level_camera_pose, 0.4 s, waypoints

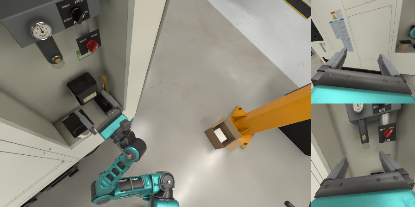R -107 552 201, -72 -10 68, 69 0 73, 93. L -36 742 -551, -86 7 50, 49 36 79, 94. Camera 2033, 18 92 36, 98 -19 0
R473638300428490568569500573093 L491685112414507550549536579094

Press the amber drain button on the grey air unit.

done
